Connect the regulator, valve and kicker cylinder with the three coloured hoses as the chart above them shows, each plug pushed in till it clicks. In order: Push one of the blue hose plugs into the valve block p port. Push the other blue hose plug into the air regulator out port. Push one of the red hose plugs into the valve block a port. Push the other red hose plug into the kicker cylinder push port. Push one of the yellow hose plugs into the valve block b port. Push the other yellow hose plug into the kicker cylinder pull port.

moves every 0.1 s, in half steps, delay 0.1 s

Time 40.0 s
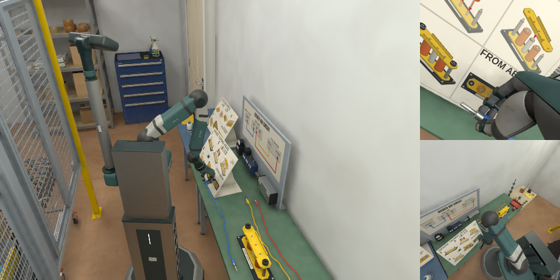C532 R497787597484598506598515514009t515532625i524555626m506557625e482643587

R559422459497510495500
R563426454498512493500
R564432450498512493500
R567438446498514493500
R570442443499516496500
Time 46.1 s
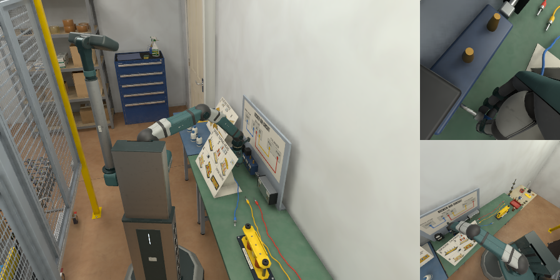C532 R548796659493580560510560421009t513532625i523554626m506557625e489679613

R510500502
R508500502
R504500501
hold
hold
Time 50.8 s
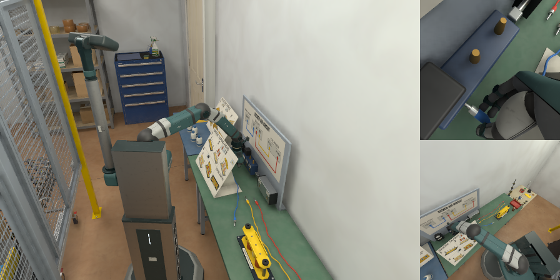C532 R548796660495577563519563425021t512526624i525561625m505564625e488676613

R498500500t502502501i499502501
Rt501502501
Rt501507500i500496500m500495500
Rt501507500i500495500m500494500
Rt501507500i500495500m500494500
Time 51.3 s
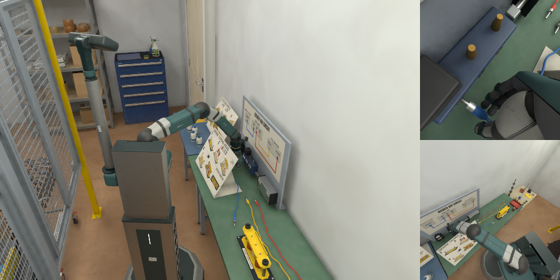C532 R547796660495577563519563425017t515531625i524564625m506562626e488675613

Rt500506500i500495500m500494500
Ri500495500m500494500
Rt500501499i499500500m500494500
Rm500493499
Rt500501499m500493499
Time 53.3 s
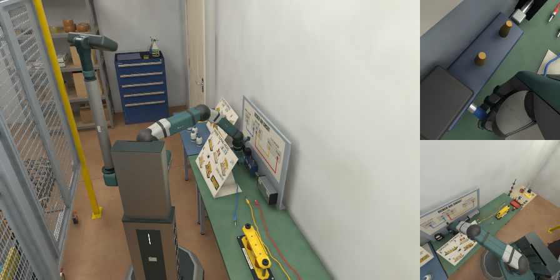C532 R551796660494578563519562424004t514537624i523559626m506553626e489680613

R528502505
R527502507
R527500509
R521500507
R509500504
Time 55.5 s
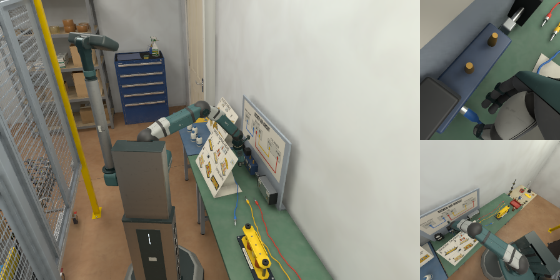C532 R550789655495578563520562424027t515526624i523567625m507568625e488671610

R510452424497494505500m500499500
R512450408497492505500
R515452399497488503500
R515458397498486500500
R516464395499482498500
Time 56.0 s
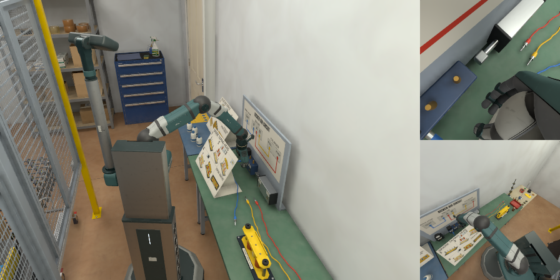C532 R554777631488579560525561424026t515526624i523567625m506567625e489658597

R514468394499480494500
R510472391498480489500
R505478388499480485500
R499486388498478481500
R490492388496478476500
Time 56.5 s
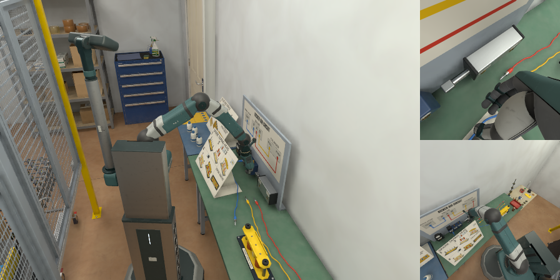C532 R556771603486581556545556430026t515526624i523567625m506567625e487648581

R480500388495482470500
R472506388492484467500
R463512392490488465500
R457516397488492464500
R449520399486498464500
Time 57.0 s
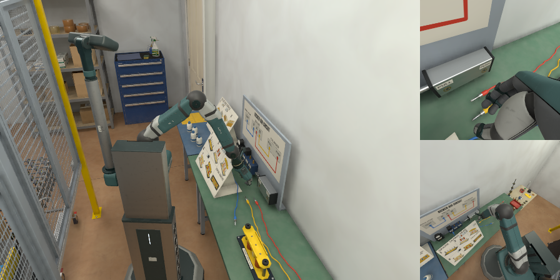C532 R549773575504587549567534434026t515526624i523567625m507567625e483641567

R444522402484502465500
R441524405485506468500
R441526413485508470500
R446524425486510474500
R456520438489510479500
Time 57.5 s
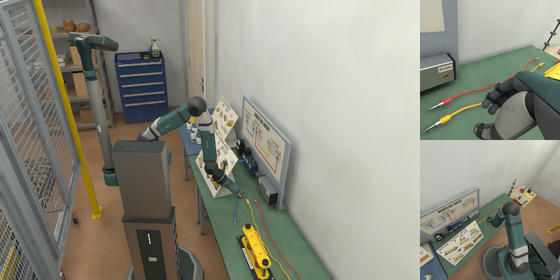C532 R535779552531588536570505428026t515526624i523567625m506567625e485645554

R466516453492510484500
R473512467495508488500
R484506482
R494502492
hold
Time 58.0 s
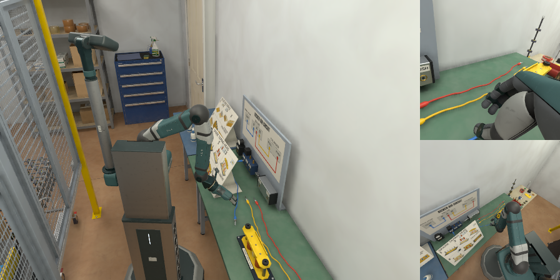C532 R530781544540586530566496425026t515526624i523567625m506567625e487650548

hold
B499500501
B490500509
B475500522
R501500496 B460499534
B453498540
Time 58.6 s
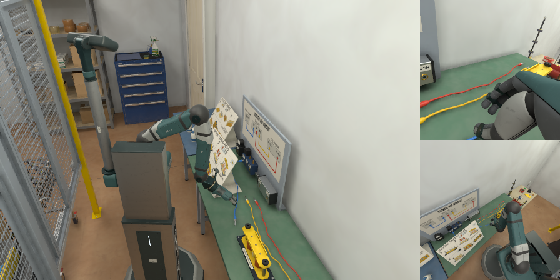C532 R530781543539586532569496427026t515526624i523567625m506567625e487650543

R500500500 B456499538
B468499527
B485500513
R500500502
hold
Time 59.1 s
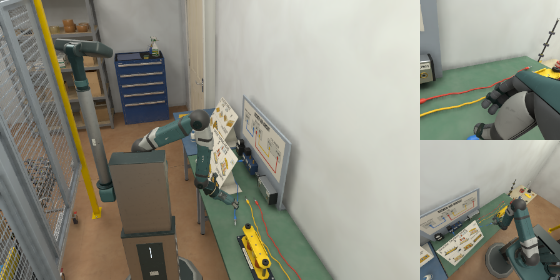C532 R531781537536586536575496434026t515526624i523567625m507567625e488650535

hold
hold
hold
hold
R500500502496496499500
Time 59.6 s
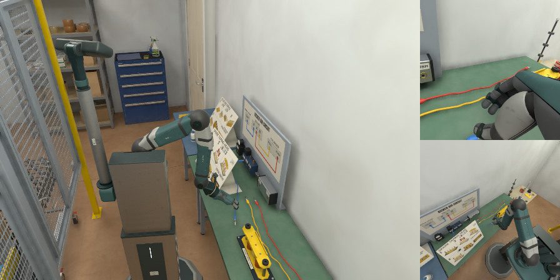C532 R531781537536586536575496434026t515526624i523567625m506567625e488650535

R500500500492494498500
R500500500488490499500
R501500502484486498500
R501498504480482497500
R501500504476480496500
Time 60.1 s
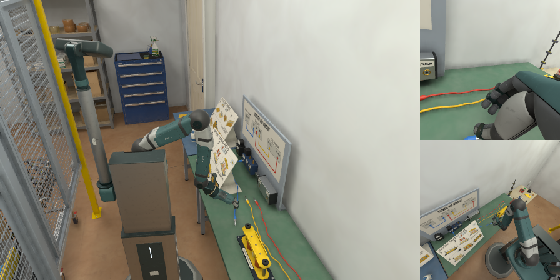C532 R531781537534589530581489442026t515526624i523567625m506567625e488651535

R501500504474478496500
R501500504473478493500
R501500504473478493500
R501500504472478495500
R501500504472480495500
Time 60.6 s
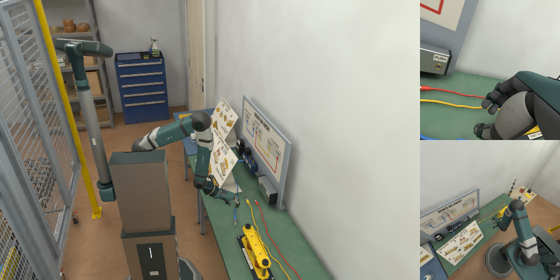C532 R531781537534593515589473463026t515526624i523567625m506567625e490653537

R501500504474480496500
R499502504476482496500
R499502504476484496500
R499500504480486497500
R499500504484490498500
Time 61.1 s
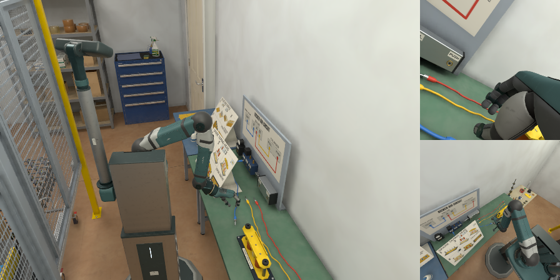C532 R531782538536593499592464486026t515526624i523567625m506567625e491655538

R500500502490492498500
R500502502494496499500
R501500502496498499500
hold
R500500500
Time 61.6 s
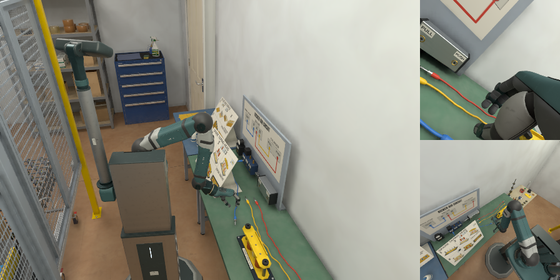C532 R531782538538592494592462493026t515526624i523567625m506567625e491656538

hold
R500502500
R504508501501500506500
R506520499501500513500
R511534498503500521500
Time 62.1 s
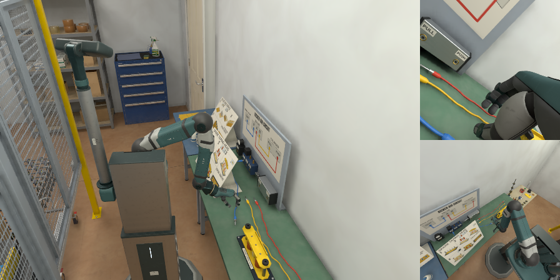C532 R532784538534594495594466493026t515526624i523567625m506567625e492656538

R513546497504500528500
R515554498503500530500
R515560498503500532500
R515562498503500530500
R513560497503500523500
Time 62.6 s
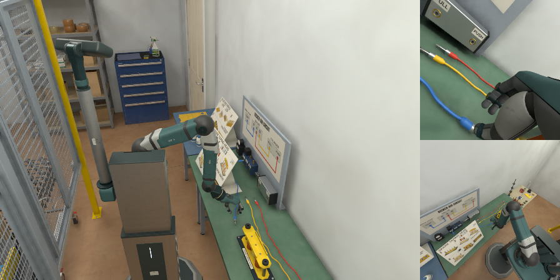C532 R534799537509600497599491493026t515526624i523567625m506567625e494661538

R507552498502500515500
R504542499502500509500
R502526500
R500514500
R500506500500500500500
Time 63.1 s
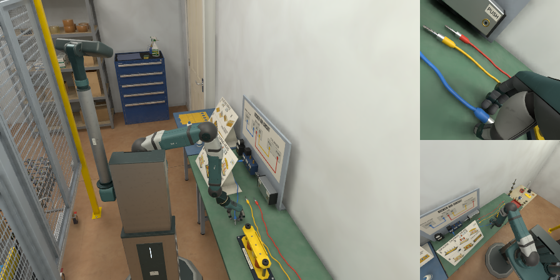C532 R535808537501600498600499492026t515526624i523567625m506567625e497668538

hold
Rt500505499i500497499m500498499
Rt500509498i500495499m500496499
Rt501515497i499493499m500493498
Rt502520494i499491498m499491497
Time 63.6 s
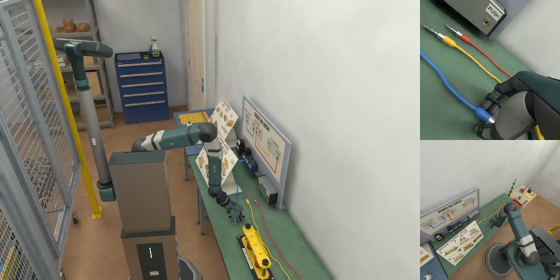C532 R535808537500600498600499492015t516534623i523563624m507563624e497668538

Rt502517494i499491497m499491497
Ri499490497m499491497
R498500500
R498492500t501514495i499490497
R500480502t501515495i499490497m500491497
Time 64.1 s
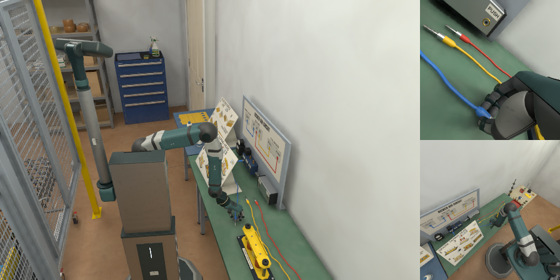C532 R535808537500600498600499492009t516537622i523561624m506561624e497668538

R504462507499498504500i498490497
R508448518500494508500
R514438534500488516500t501517494i498489497m500491496
R521436550498482524500
R525440564497478528500
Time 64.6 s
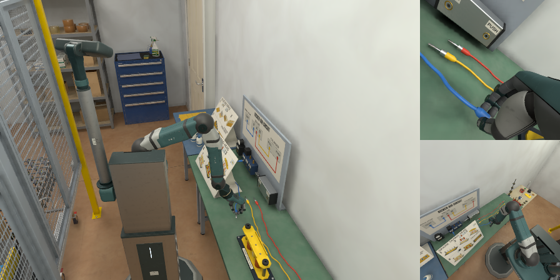C532 R538795544490599497599510500009t516536623i523560625m507560624e491654543

R528450571499478531500
R529456573498478533500
R529460573496478534500
R527464573496478532500
R524468570495480530500
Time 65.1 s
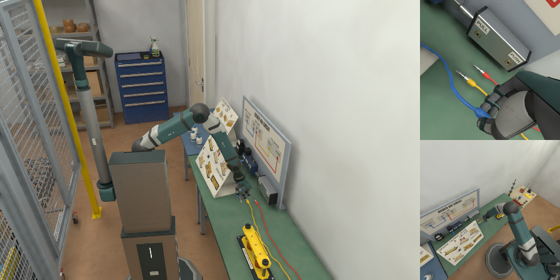C532 R544783561464593489591538519009t516536623i523560625m507560624e488650553

R522474563496482526500
R518480552497484522500
R513484538496488516500
R509488529497492512500
hold
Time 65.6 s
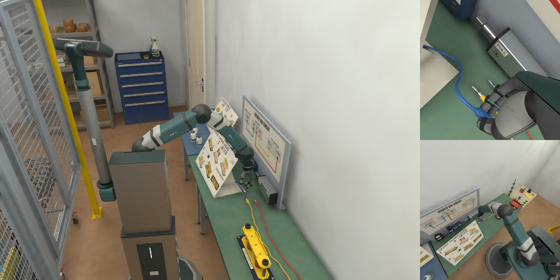C532 R547778573450584481580553528009t516536623i523560625m507560624e490655560

R501498506
R500500500500500500500
hold
R500500500 B501500499
B507500497
B518500494
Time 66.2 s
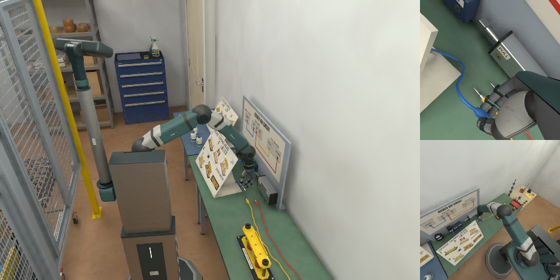C532 R548777574449584480579554529009t516536623i523560625m507560624e490656561

B532500489
Rt501518493 B545499484
B555499480
B561499479
R500500500 B565498478
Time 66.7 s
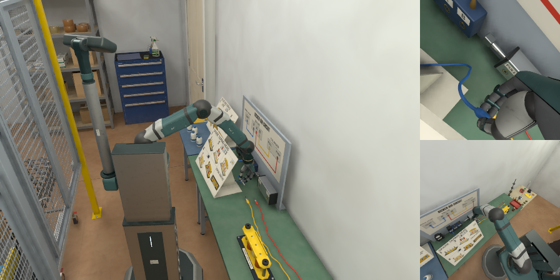C532 R548777591448584483580554524009t516536623i523560625m507560624e490656581

B565498478
B562499481
R500500502 B555499485
R500500500 B546499485
B535499489
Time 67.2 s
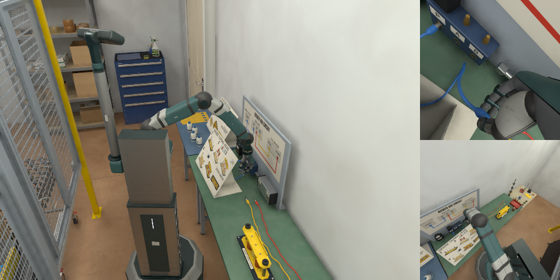C532 R550777613447584487582554518009t516536623i523560625m507560624e492656606

B522500494
hold
hold
hold
hold
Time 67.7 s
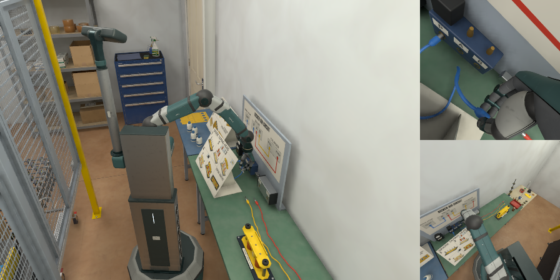C532 R551777616447584487582554518009t516536623i523560625m507560624e492656610

hold
hold
hold
hold
hold
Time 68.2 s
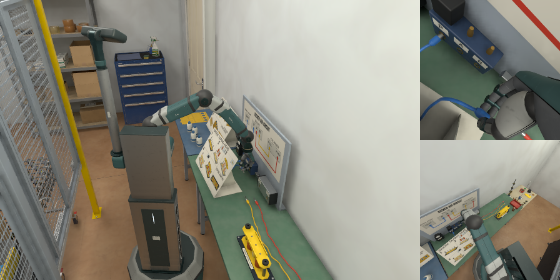C532 R551777616447584487582554518009t515536623i523560625m507560624e492656610

hold
hold
R493500511500494500500
R486502523500488500500
R478504540500482502500
R472506555499476504500
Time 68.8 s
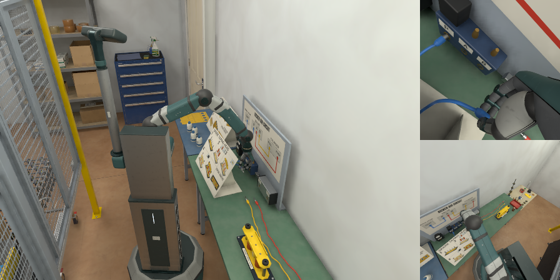C532 R549778619448584484581554522009t515536623i523560625m507560624e492655613

R468508570499468506500
R467512583499464506500
R468516589499464506500
R472516590498464508500
R476516589498464508500
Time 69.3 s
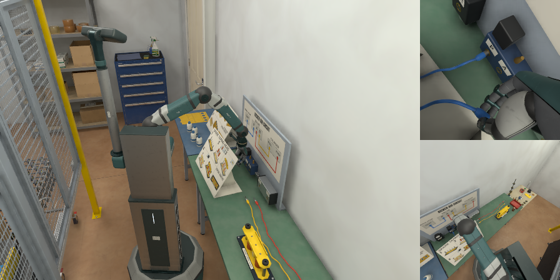C532 R541781638451581468568559544009t515536623i523560625m507560624e490657626

R480516588498462508500
R481516586499462506500
R484516583499464506500
R487516579499464504500
R488516575499462504500
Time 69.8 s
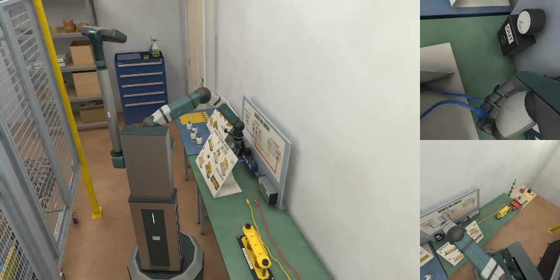C532 R536785660460577451546563562009t515536623i523560625m507560624e489665640

R491514572500462502500
R492514568501464502500t503519493
R493512562502464500500
R494512558502462499500
R497510555502462499500
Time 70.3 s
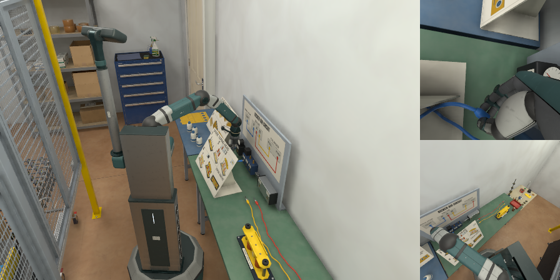C532 R534788678478577440521564574009t515536623i523560625m507560624e486673651

R496512549502462499500
R498510543505462497500
R499510539505464495500
R500508533506466493500
R500510527506468493500
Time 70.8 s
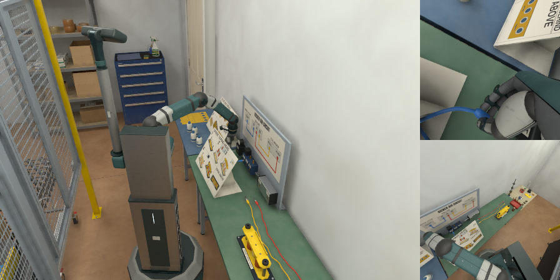C532 R535791689501579439496561579009t515536623i523560625m507560624e483678657

R500512518503474495500
R499514512503480495500
R500514508503484497500
R501512506503490497500
R500508502
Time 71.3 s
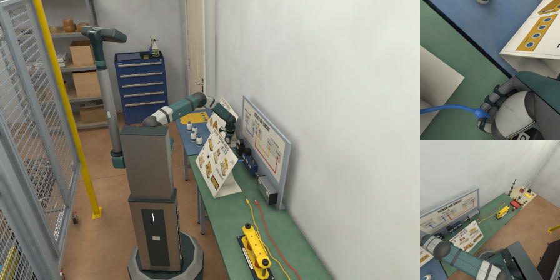C532 R535794694516581443483559579009t515536623i523560625m507560624e482679658

hold
R500500500500500500500
hold
hold
hold
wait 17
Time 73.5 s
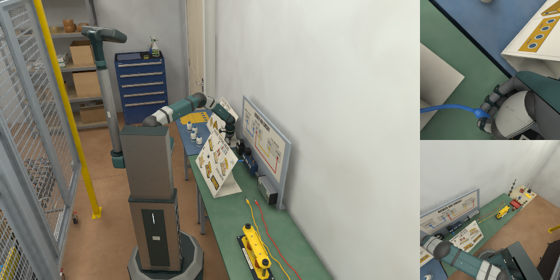C532 R535795694517581444482559579009t515536623i523560625m507560624e482679658

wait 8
Rt504519492i499491496m499490496
hold
hold
hold
hold
hold
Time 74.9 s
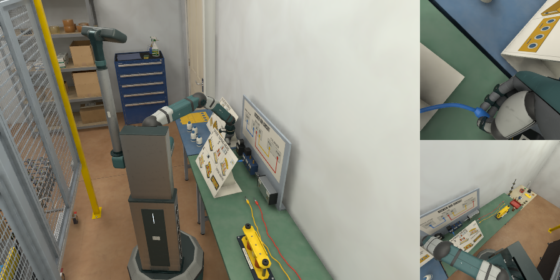C532 R535795694517581444482559579009t516537623i524560625m507561625e482679658

hold
hold
hold
hold
hold
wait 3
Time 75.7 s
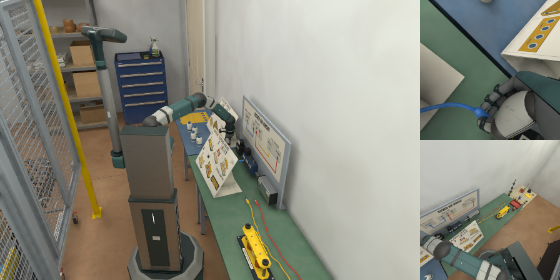C532 R535795694517581444482559579009t516537623i524560625m507561625e482679658

hold
hold
hold
hold
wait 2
Rt502517493m499489495
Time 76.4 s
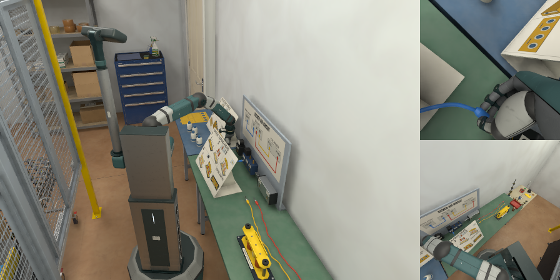C532 R535795694517581444482559579009t516537623i524560625m507560625e482679658

hold
hold
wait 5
R506498499497502503500
R511498498497502505500
R513500499
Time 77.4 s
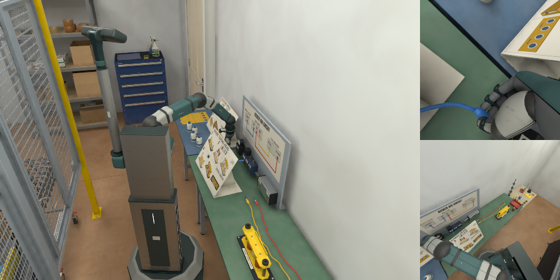C532 R536795694515580443482559578009t516537623i524560625m507560625e483681658

R510500500500500502500
R510498502
R510500502
R510500502500500500500
R510500502
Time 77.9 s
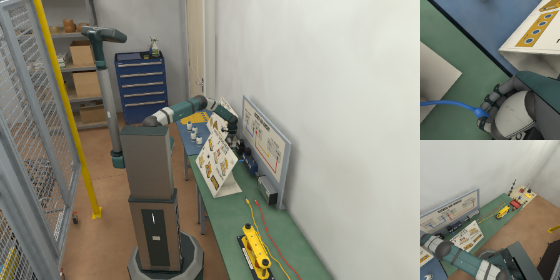C532 R539795694515580442481560578009t516537623i524560625m507560625e484684658

R506500501
hold
hold
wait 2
R506500501t503526488i498486495m499485493
R510500502t503528487i498485495m499484492
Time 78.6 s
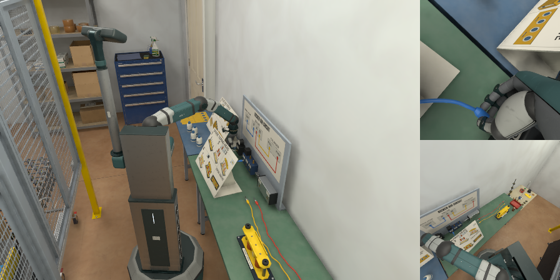C532 R540795694515580442481560578008t516537623i524560625m507560625e484686658

R512500503t503530485i497484494m498483491
R511498505
R511498505
R514498503
R514500501
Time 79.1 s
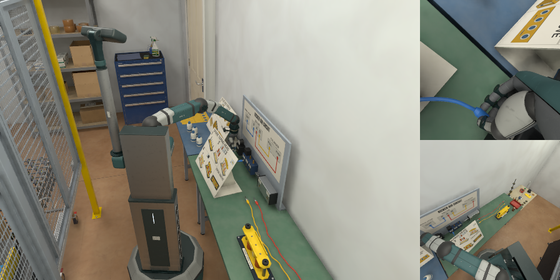C532 R542795695515580442481560578007t517538623i523560625m504559624e484689658

R511500498
hold
hold
R504500499t501522490i499487495m501488494
R500500498500500500500t500508498i500496499m501496499
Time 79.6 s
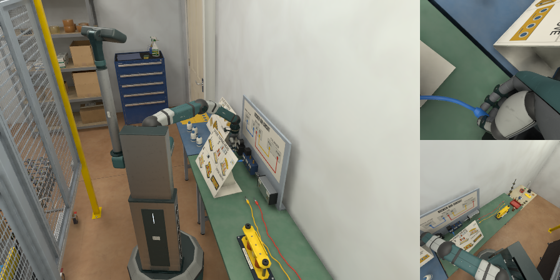C532 R543795695515580442481560578007t517538623i523560625m504559624e484690658

R491504496502496499500t500499500i500501500m500501500
R482506491503492497500t500497500i499503500m499503500
R478506490503494497500i499503500
R483502494
R492500498
